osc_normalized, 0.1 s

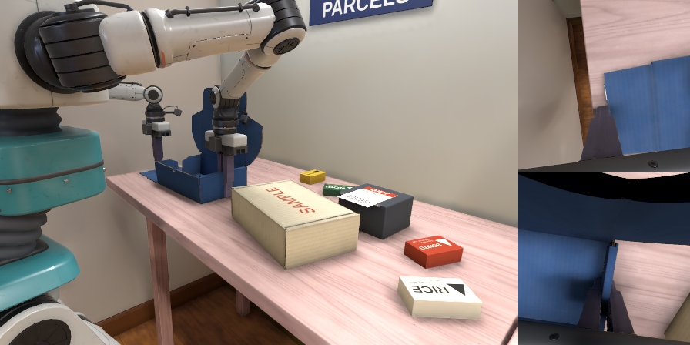R 449 -148 817, 0 1 -100, -21 -98 -1, 9. L 537 247 812, 0 1 -100, -22 -98 -1, 0. Base. Camera -207 -701 1110, 80 54 -27, 56 -83 1

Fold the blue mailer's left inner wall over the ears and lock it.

[0.000, 0.000, 0.000, 0.000, 0.000, 0.000, 0.89, -0.001, -0.002, 0.013, -0.018, 0.007, 0.002, 0.99, 0.000, 0.000, 0.000]
